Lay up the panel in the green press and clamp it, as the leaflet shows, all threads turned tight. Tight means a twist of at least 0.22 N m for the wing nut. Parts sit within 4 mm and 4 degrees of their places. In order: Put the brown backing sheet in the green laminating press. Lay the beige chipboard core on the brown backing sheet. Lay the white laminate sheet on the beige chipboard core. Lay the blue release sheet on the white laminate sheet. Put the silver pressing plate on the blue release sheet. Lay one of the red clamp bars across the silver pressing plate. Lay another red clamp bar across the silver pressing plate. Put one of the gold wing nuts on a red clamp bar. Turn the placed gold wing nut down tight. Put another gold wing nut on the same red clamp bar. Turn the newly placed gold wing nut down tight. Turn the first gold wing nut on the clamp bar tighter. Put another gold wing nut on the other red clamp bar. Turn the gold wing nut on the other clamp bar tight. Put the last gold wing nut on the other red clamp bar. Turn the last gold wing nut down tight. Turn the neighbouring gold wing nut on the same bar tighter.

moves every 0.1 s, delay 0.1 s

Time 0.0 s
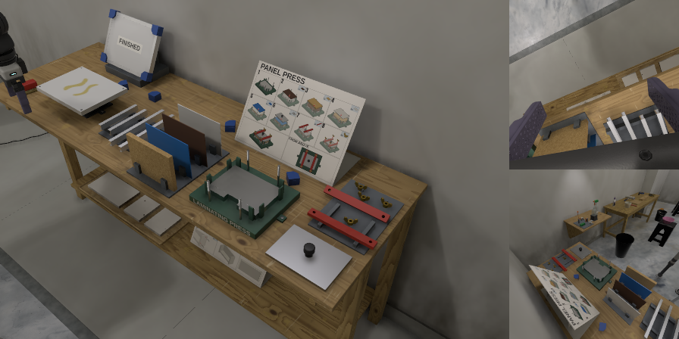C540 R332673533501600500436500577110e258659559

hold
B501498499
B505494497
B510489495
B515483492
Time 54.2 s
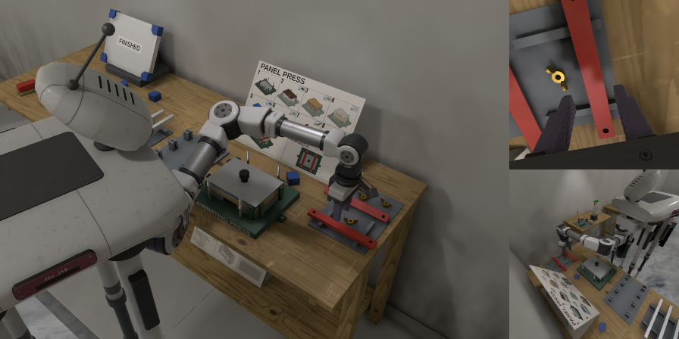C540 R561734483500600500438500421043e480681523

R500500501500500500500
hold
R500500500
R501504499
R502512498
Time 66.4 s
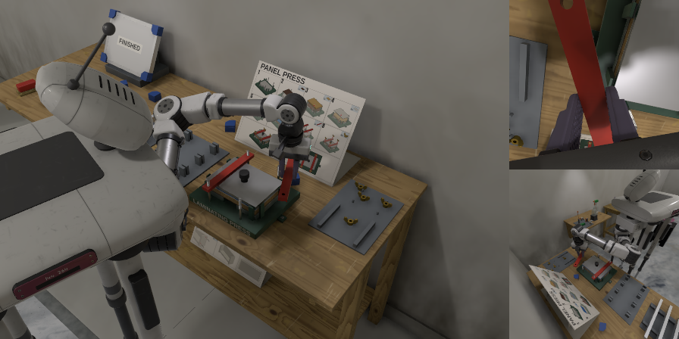C540 R513720508501600501408500540026e429683533

R456501500499524501500e453497490
R473501500500515500500e471500493
R488500500500507500500e487501497
hold
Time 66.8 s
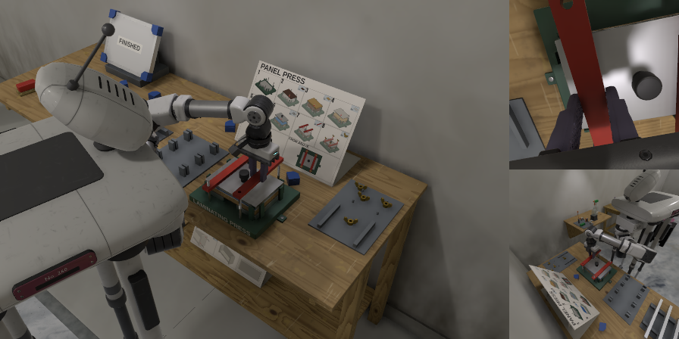C540 R500721508500600500421500562026e415684530

hold
hold
R504501502501500500500
R508505503
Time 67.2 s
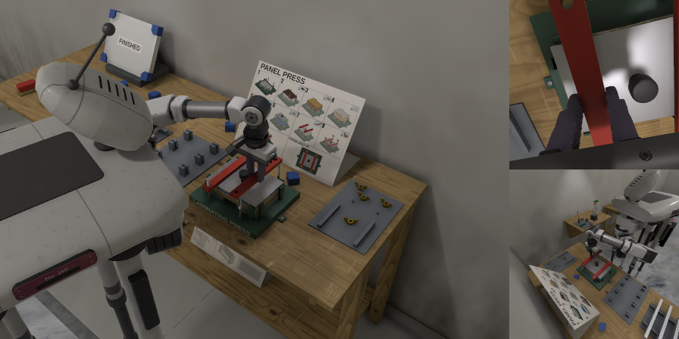C540 R501721508500600501422500562026e416683530

R506507502
R502507501
R500506500
R500507499
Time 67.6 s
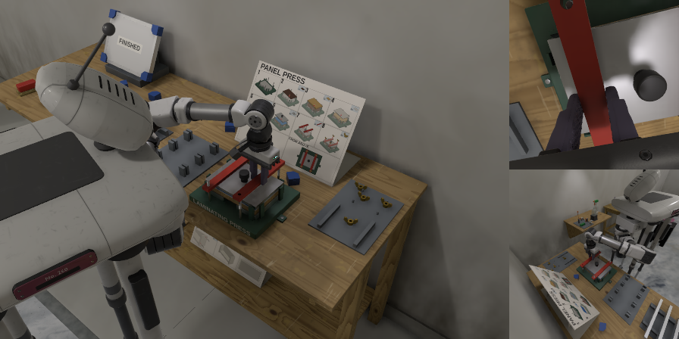C540 R502725509500600501422500562026e417685531

R500509499
R499511500
R499511500500500500500
R500510499
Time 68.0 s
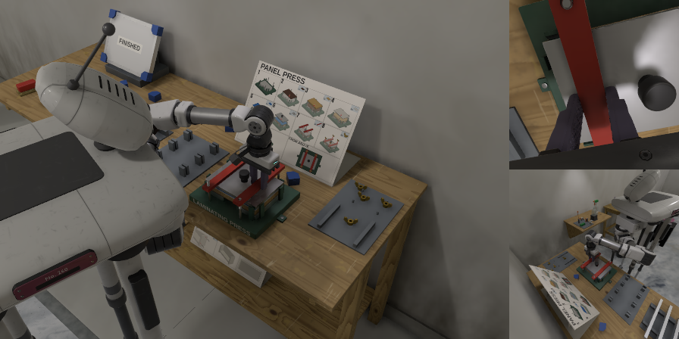C540 R502731509500600501421500562026e416687532

R500507499
R500505500500500500514
R499502500
hold
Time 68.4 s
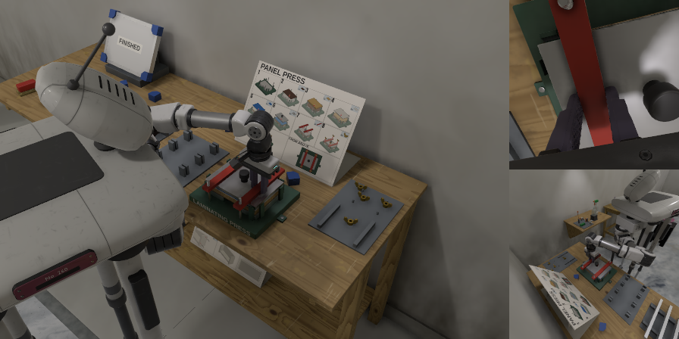C540 R502733509500600501421500562031e416689532

hold
hold
hold
R500489500500500500515
R502477499
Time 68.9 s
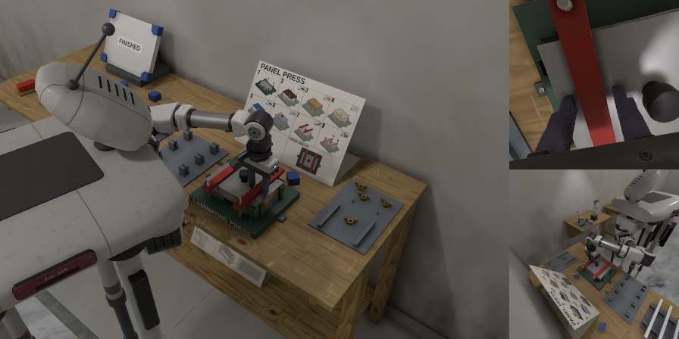C540 R502729509500600501421500562055e416688532

R512469496499498500500
R524469493499495501500
R542481488500492501500
R557494483500490500500e558477497
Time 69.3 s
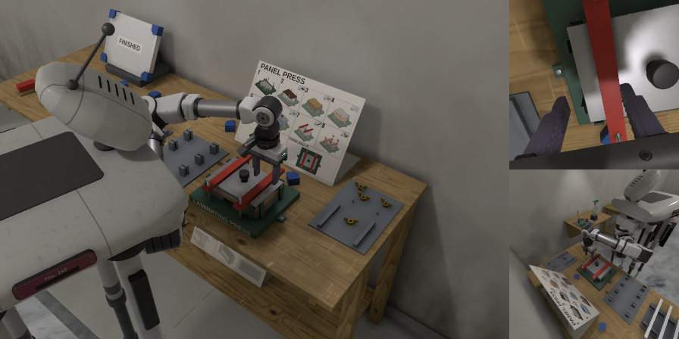C540 R513719505499600500417499556055e429679531

R563500481500489500500
R564500481500488499500e567495494
R564501481501488499500e568506493
R563504481501489500500
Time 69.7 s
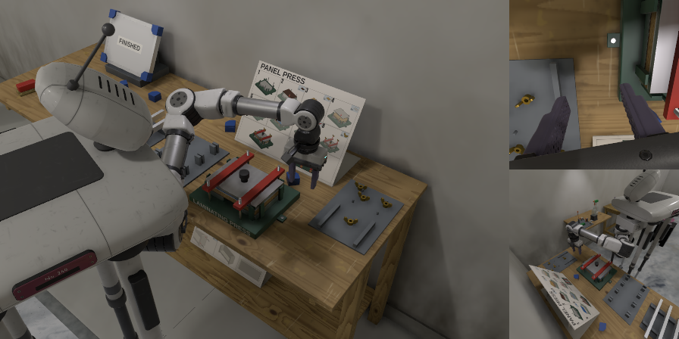C540 R540719497499600500409499541055e458676529

R560512482500490499500
R554521484500491499500
R542533488501494499500
R532540491501496499500
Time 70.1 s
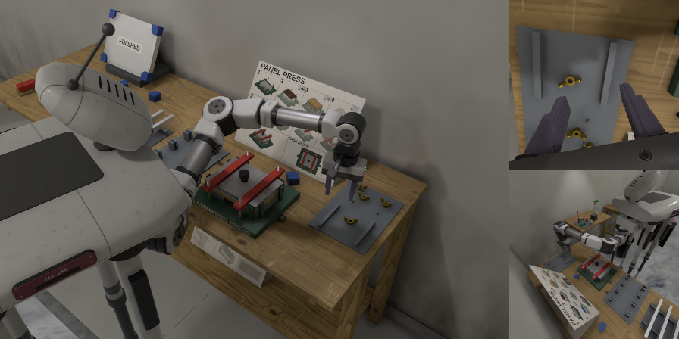C540 R565730490499600500404499529055e480679522

R521533494500497499500
R512522497
R505511499
hold
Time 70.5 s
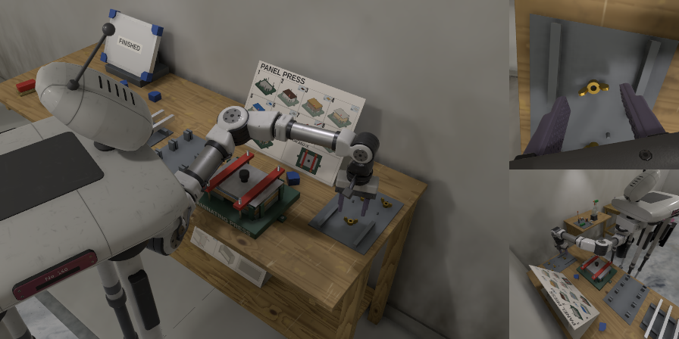C540 R570738488500600500404500527055e486684521

hold
hold
hold
R501507503
R502515505
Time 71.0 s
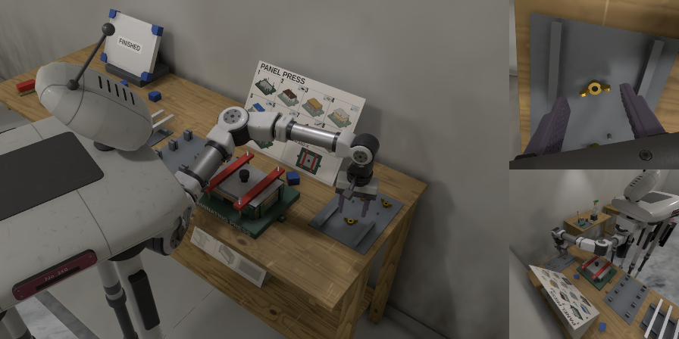C540 R570739489500600500404500527055e486685521

R502522506
R502525505
R501522503
R500514501
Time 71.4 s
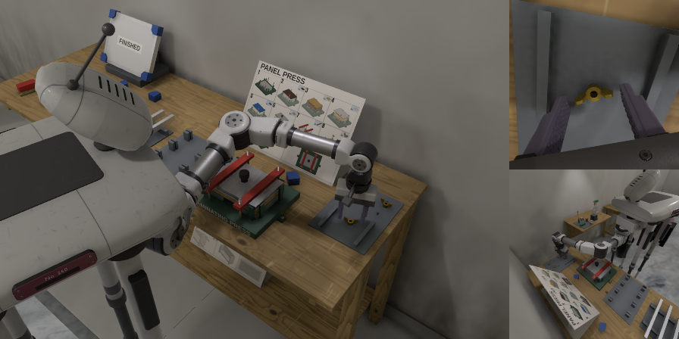C540 R571749491500600500404500527055e486690522

R500506500
R500502500
hold
R500500500500500500475
hold
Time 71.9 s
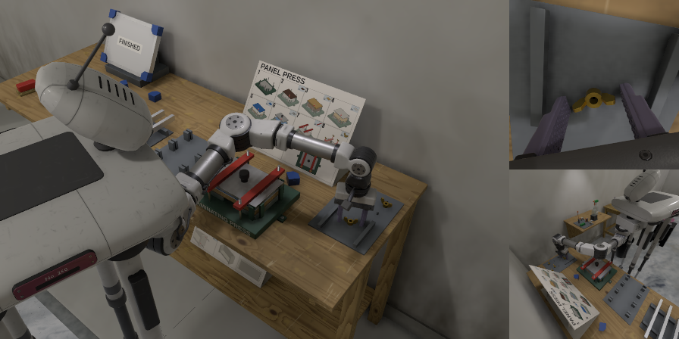C540 R571750491500600500404500527055e486691523

hold
hold
hold
hold
hold
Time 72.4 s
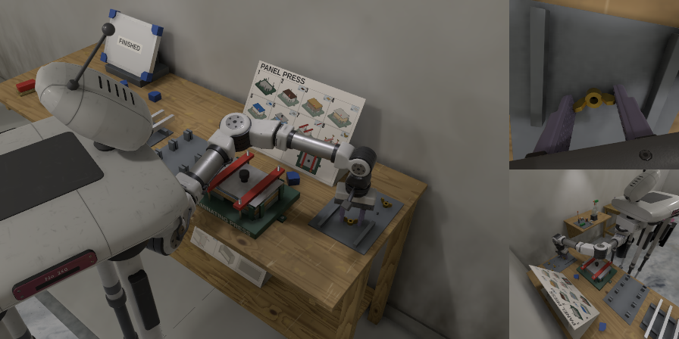C540 R571750491500600500404500527042e486691523

hold
R500489500
R498477500500499500500
R490464500500497500500
R480454500500495500500
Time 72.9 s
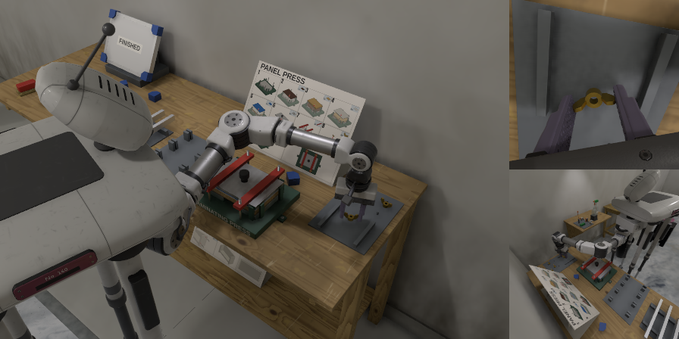C540 R569741491500600500403500525042e484686522

R470450500500493500500
R463453501500491500500
R454463501500489501500e463487511
R446474500499488501500e457497515
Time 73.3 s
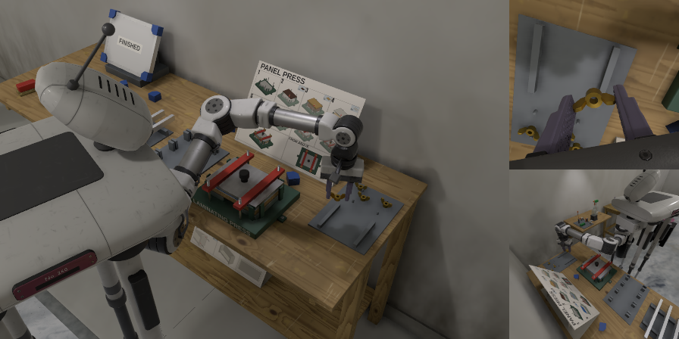C540 R553721491500600501401500512042e470676525

R441487501499488501500e450498515
R438495501500488501500
R437499500500487501500
R437501500499487501500
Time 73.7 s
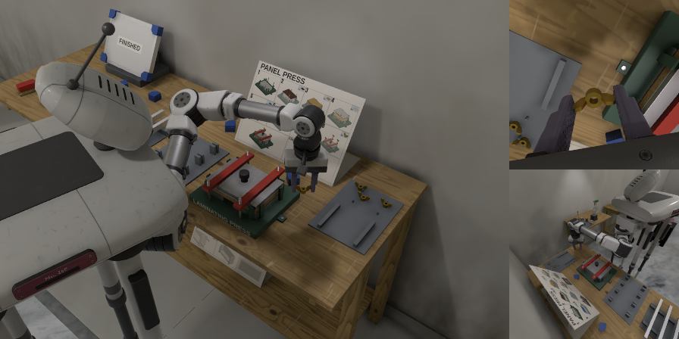C540 R526718491500600501400500493042e446675530

R437501500499487501500
R438500500499487500500
R443500500499488500500
R450500501499490501500
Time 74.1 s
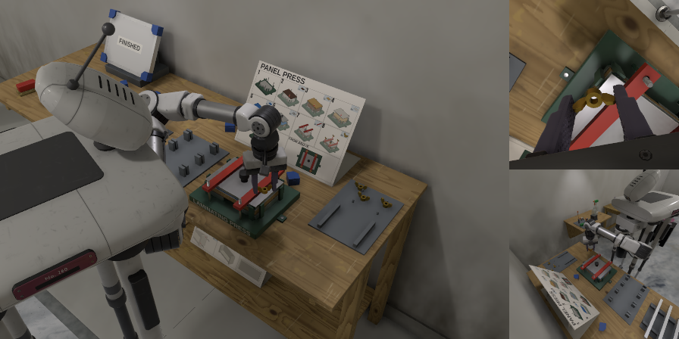C540 R500718491501600500403501475042e420677529

R463500501500493501500
R477500500500496501500e473497489
R490501500e485493491
R497500500500499500500
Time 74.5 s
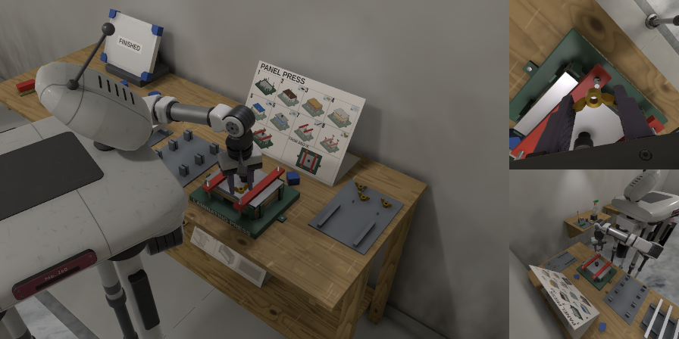C540 R489718491500600500405500468042e407677525

hold
hold
R500507501
R500514501
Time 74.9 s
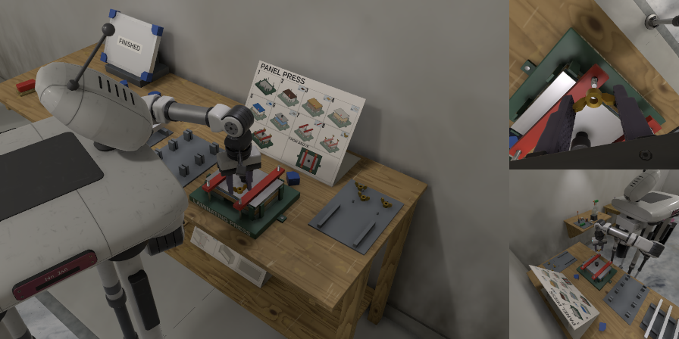C540 R489719491500600500406500467042e406678525

R500514501
R499512500
R499510500
R500509500
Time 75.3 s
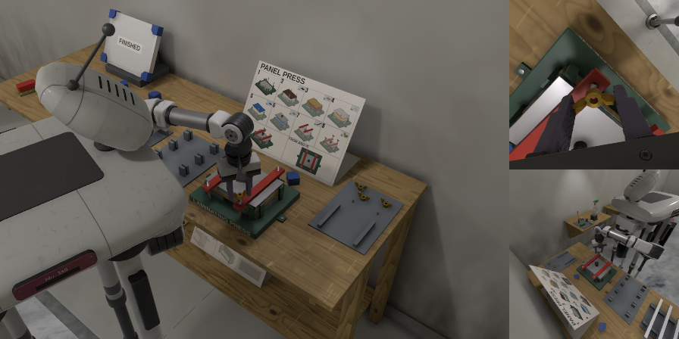C540 R488725492500600500406500467042e406680525

R500509500
R500508500
R500506500
R500505500500504500500
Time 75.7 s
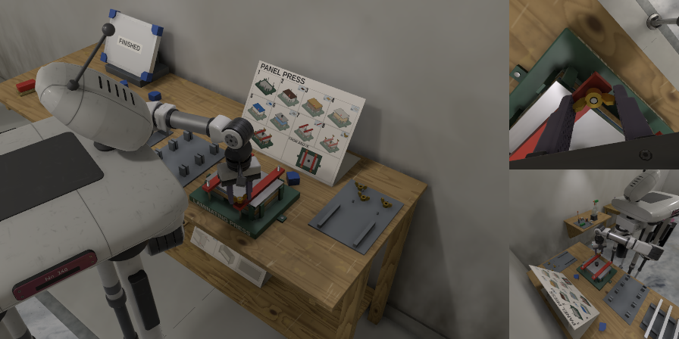C540 R488728492500600500406500467042e406682526

R500503500500523500500
R500503500500544500500e509523511
R500503499499554500500e506515507
R500503499499556500500e502505502
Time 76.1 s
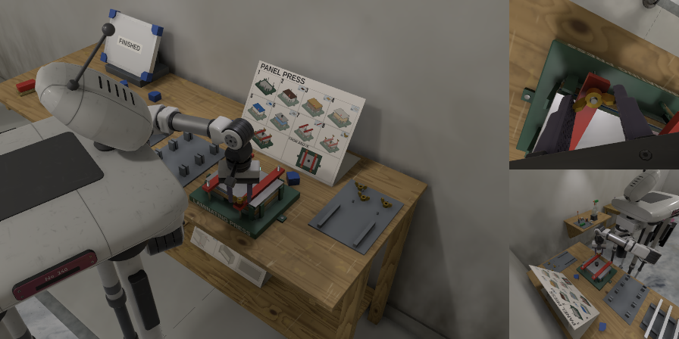C540 R489728492500600500402500521042e409688529

R500503500500556500500e499501500
R500503500500552500512e501505502
R500503500499533500500
hold
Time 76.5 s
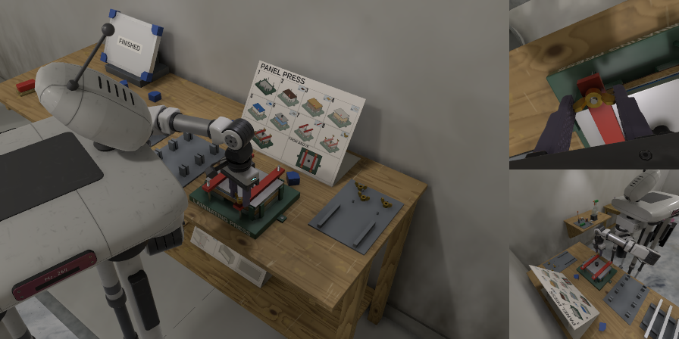C540 R489728492500600500438500578042e409689530

R500503500500502500500
hold
hold
hold
hold
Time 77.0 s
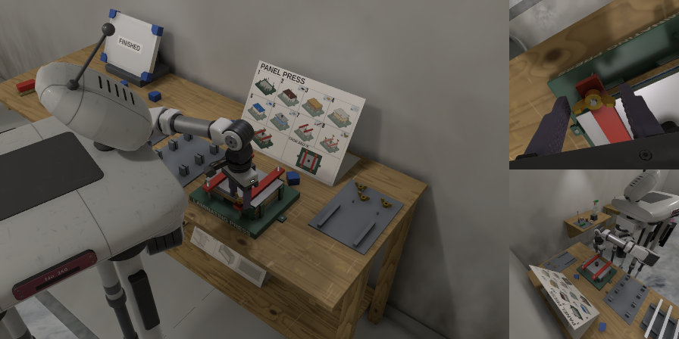C540 R489729492500600500439500579054e409690530

R511495505
R522492508
R525494498e525486504
R521498484
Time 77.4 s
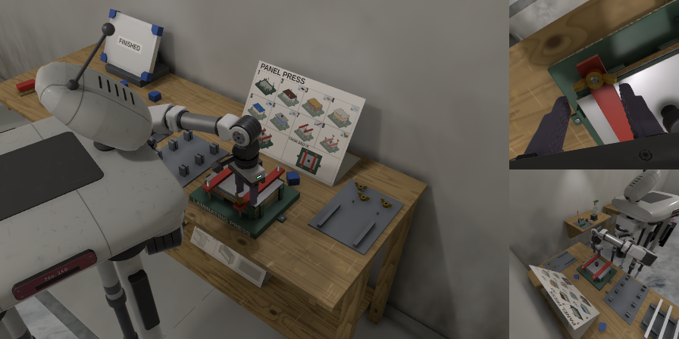C540 R496727493500600500439500579054e417687531

R512500475500502500500
R502500472500504500500
R488500475500504500500
R476500481500505500500
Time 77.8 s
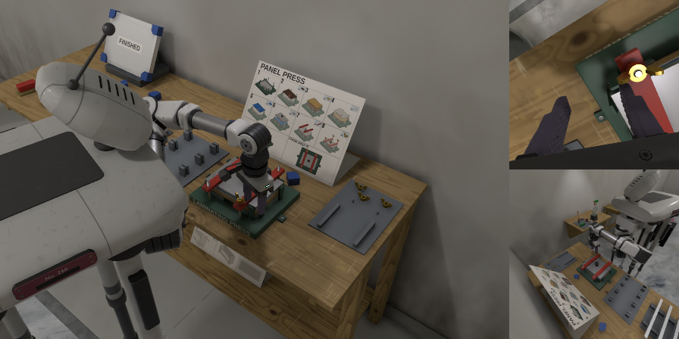C540 R497726482500600501443499582054e424683532

R471500492499505500500
R473500505499505500500
R484501518499504500500e470512495
R497501525500504500500e475499492
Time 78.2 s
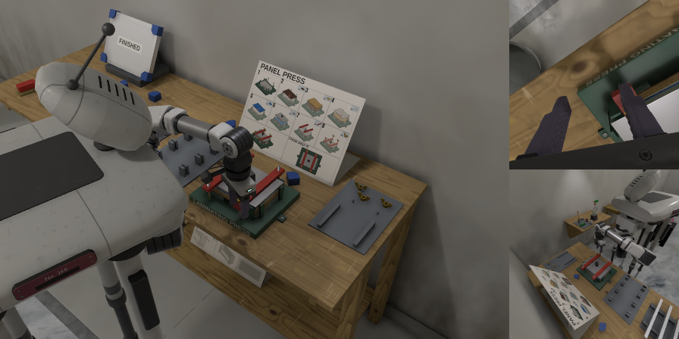C540 R487727483500600500449501586053e413688531

R511500523500505500500e495494496
R523500517500505501500e516493503
R528501504501505500500
R524501490501505500500
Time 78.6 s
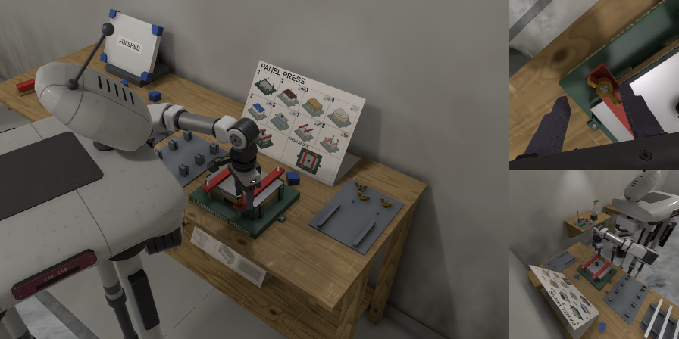C540 R495727489500600500456500590054e416685531

R512500479500505499500
R498500474500505499500
R483500477500505500500
R473499485500504500500
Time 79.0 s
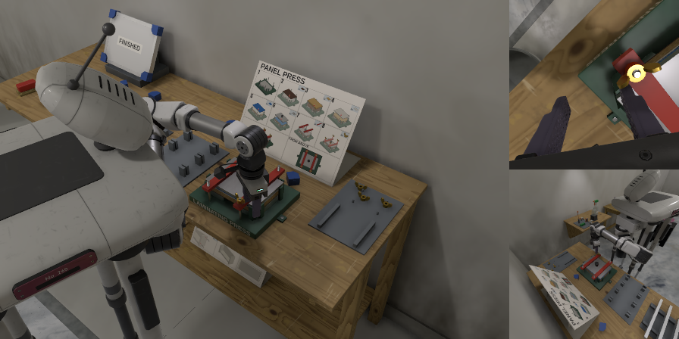C540 R493727479500600500463500593054e422683532

R470500498499504500500
R474500511499505500500e467516495
R488500521500505500500e470504491
R502501525500505501500e484497493
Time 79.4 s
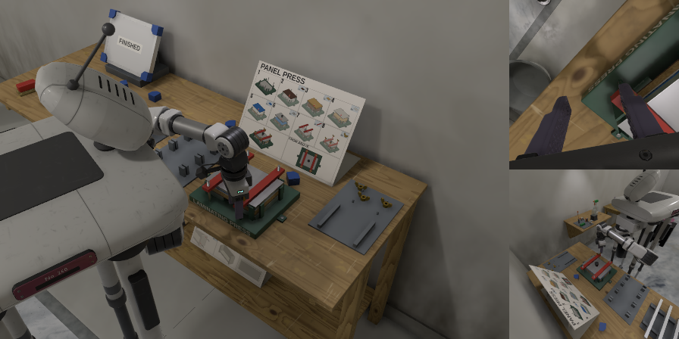C540 R485727483501600500470500595053e410688529

R516501521500504501500e506497501
R526500512500504500500e523495506
R528500498501505500500
R522500485501505500500
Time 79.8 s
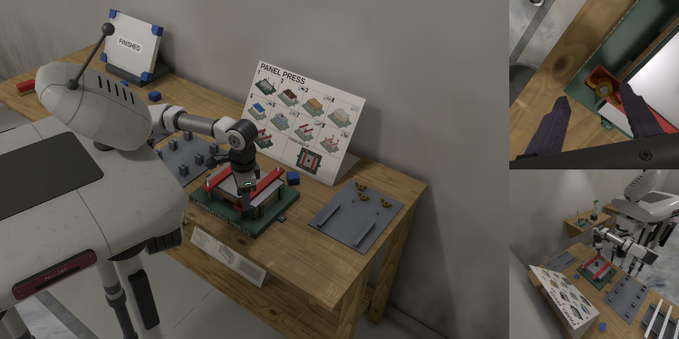C540 R494727488500600500476500597054e417685531

R507500477500505499500
R492500475500505499500
R479500481500505500500
R471500491500505500500e476508497
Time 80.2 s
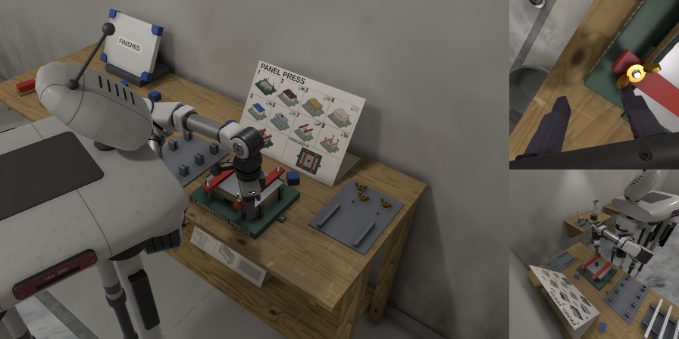C540 R492727479500600501484499599054e421684532

R470500505499505500500e468516495
R477500516499504501500e468519496
R493501523499504501500e475505493
R507501524500505500500e490496494
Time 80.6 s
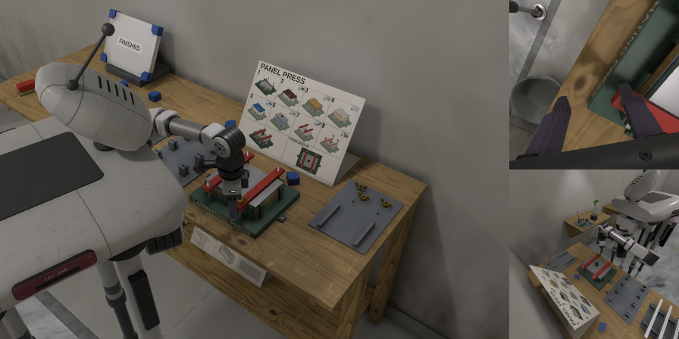C540 R483727484500600499491501600053e408689529

R520500517501505500500e511493502
R528500506501504500500
R527500492500504500500
R518501481500505500500
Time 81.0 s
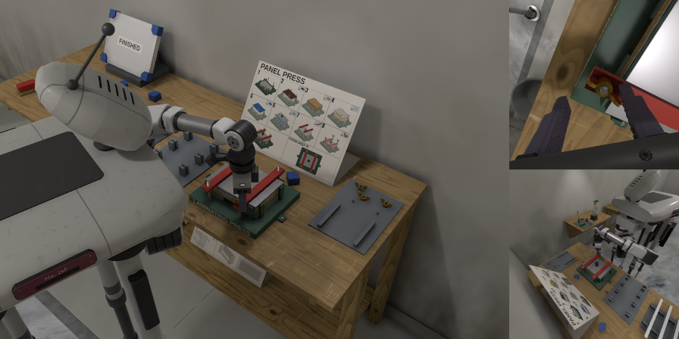C540 R493727487500600500498500600054e416686531

R502500476500505500500
R487500477500505499500
R475500486500505499500e483505497
R469500498500505500500e470512496
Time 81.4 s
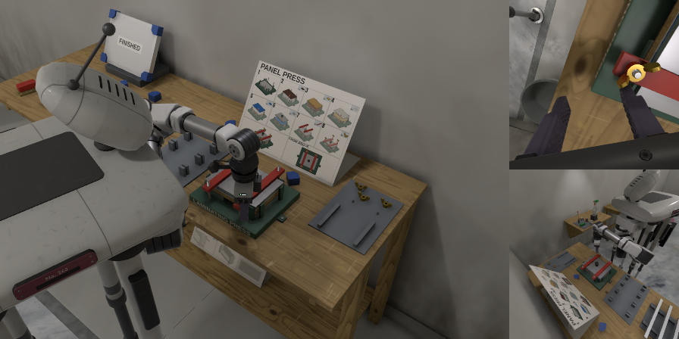C540 R488727478501600501507499600054e418685531

R472500511499505501500e468521496
R482500520499504501500e473523497
R499501522500502500500e489514499
R512501520
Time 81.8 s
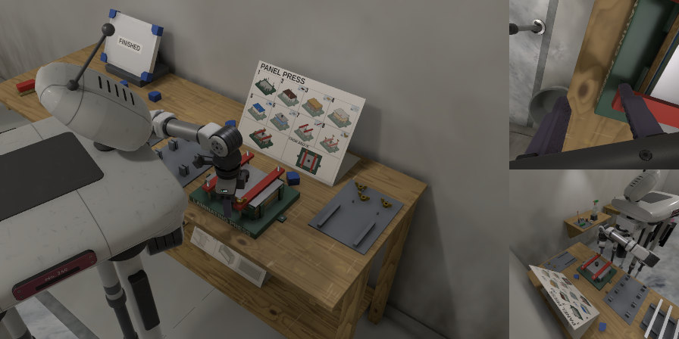C540 R482727485501600500512500599053e407693530

R513499518
R507497515
R502497509
hold
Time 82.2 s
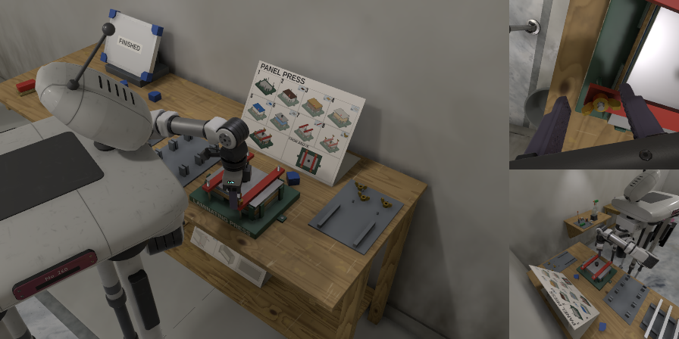C540 R486727491500600500512500599054e409695531

hold
hold
R500490500
R505480501500499501500
R523482505500494501500e520476501
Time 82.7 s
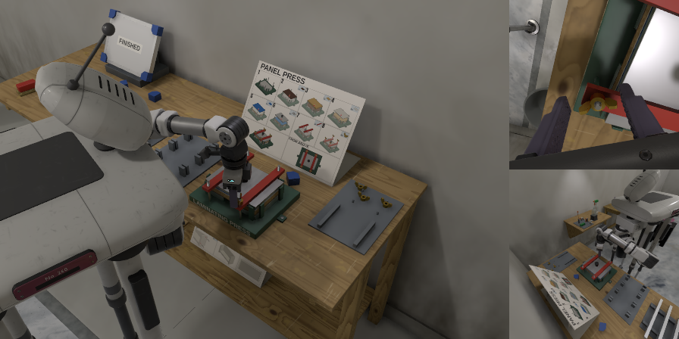C540 R486724492500600500511500599054e410692531

R543489510500489500500
R555495513501485500500
R561499514501483500500
R562501514500483500500e551481499
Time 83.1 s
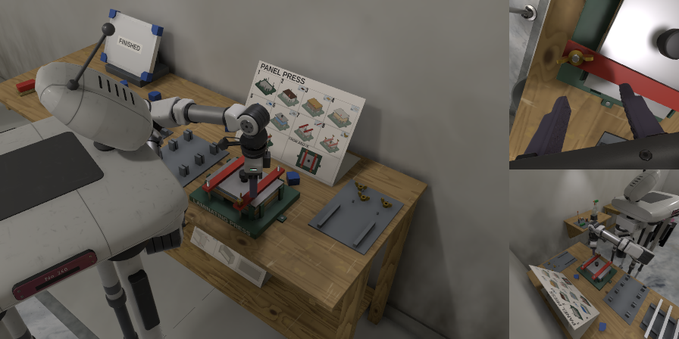C540 R505719496499600500494500600054e429681532

R562501514500483499500
R563500515501483499500
R563501515501483499500
R563501515501483499500
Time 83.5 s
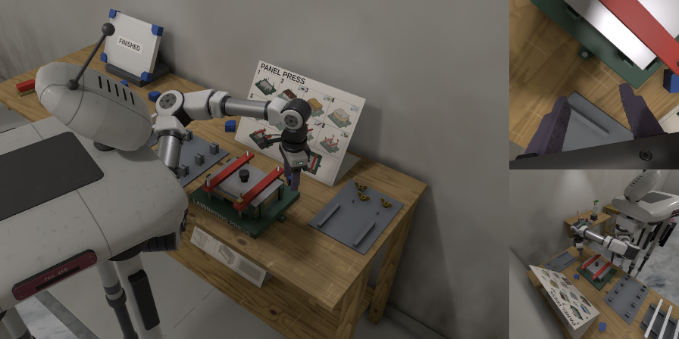C540 R535719503499600500466500594054e451676530

R562501515501483499500
R562501515501483499500
R562503514501483499500
R557513513501485499500
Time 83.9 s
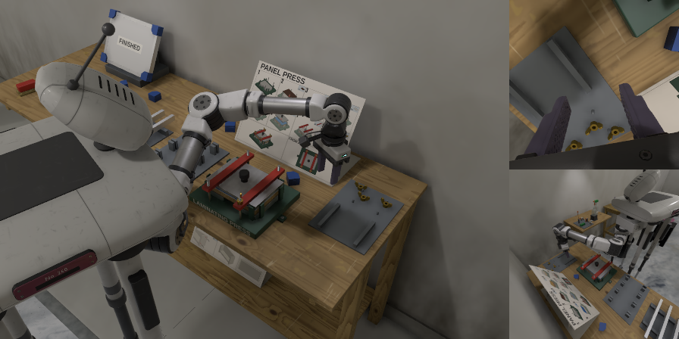C540 R559719509499600500446500584054e475677523

R550524512501487499500
R539534509500490499500
R529538507500493499500
R519532505501495499500
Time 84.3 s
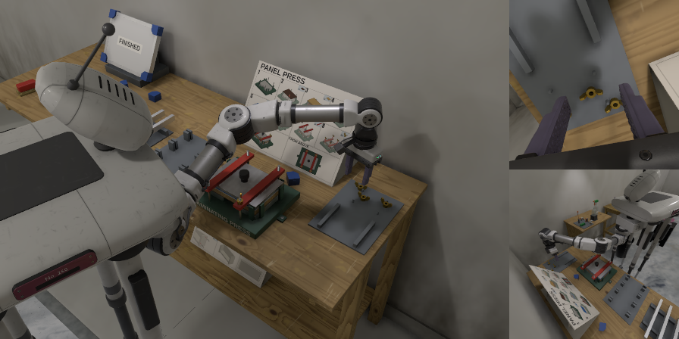C540 R578730514499600499432500573054e491685518

R512521502
R506510501500499500500
hold
hold
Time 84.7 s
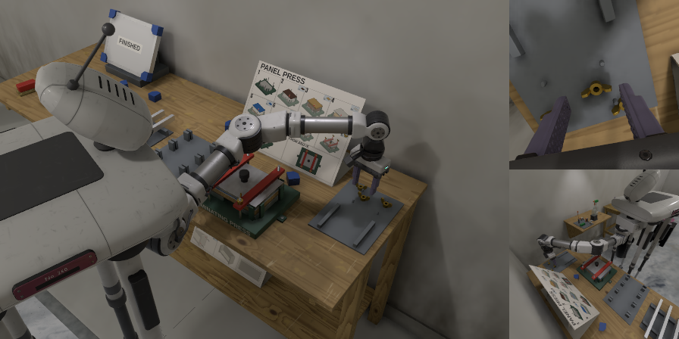C540 R583738515499600500429500570054e494688517

hold
hold
hold
R502507502501499500500
R504514505
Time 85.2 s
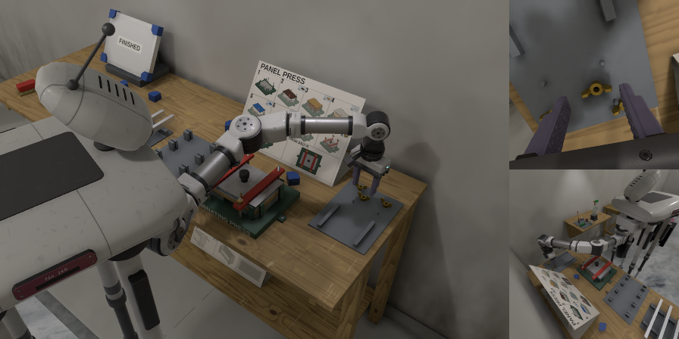C540 R583739515499600500429499570054e494689517

R505522505500499499500
R504526505500499499500
R502522503500499500500
R500514500
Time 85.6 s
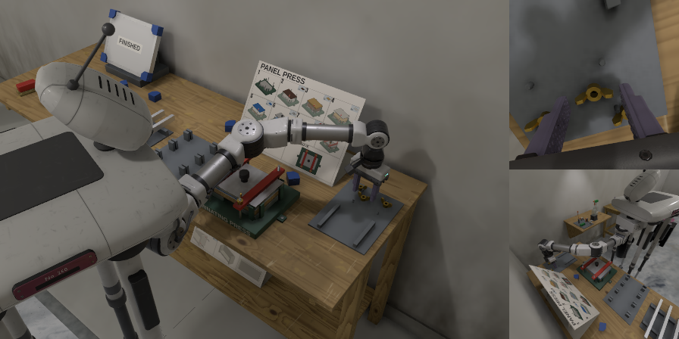C540 R585748517500600500427500569054e495694517

R500507499
hold
hold
R500500500500500500476
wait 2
